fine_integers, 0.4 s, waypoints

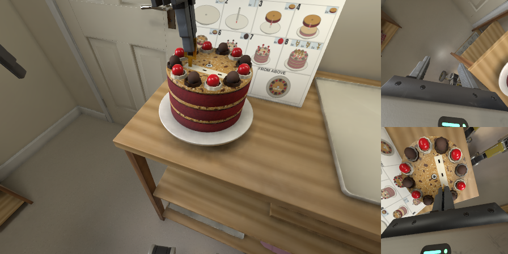R 462 50 217, -7 -16 -98, -92 39 0, 2. L 372 421 183, 25 7 -97, 26 -97 0, 68. Base. Camera 118 9 356, 66 8 -74, 11 -99 0
46214,4957,21705,16499,-24946,1522,219,37211,42092,18254,-30538,-4054,-4035,6845,0,0,0

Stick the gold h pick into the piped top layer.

46202,4880,21449,16632,-24910,1414,0,37195,42087,18238,-30491,-4178,-4003,6845,2,-5,-5
